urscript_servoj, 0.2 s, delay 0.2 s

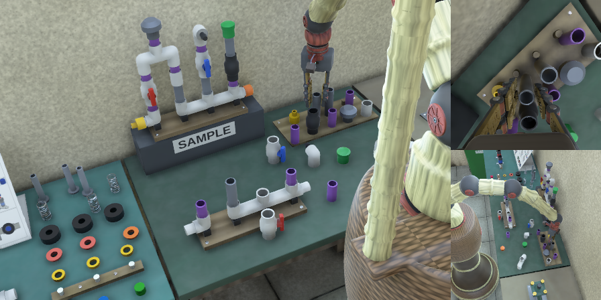R joints 8 55 29 55 0 41 31, 737 -100 89, -1 0 -100, -63 -78 0, 33. Torso joints 410. Base. Camera -493 565 1087, 73 -21 -65, -34 -94 -9
servoj([0.1403, 0.9599, 0.5052, 0.9592, -0.0009, 0.7210, 0.5361])
rq_move(192)
set_torso([0.410])
set_base([0.000, 0.000, 0.0000])

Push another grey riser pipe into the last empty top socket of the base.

servoj([0.1422, 0.9596, 0.5053, 0.9596, 0.0052, 0.7205, 0.5293])
rq_move(255)
